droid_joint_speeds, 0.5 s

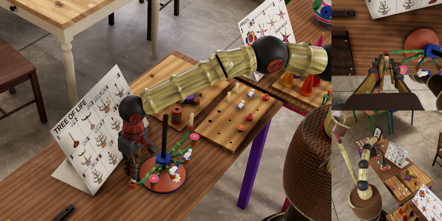R joints -59 47 16 51 0 65 51, 435 674 199, 0 0 -100, 15 -99 0, 11. Torso joints 272. Base. Camera -284 1311 1387, 49 -53 -69, -71 -71 4

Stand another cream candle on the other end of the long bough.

[0.00, 0.01, 0.01, 0.00, -0.02, -0.04, 0.03, 0.95, 0.000, 0.000, 0.000, 0.000]
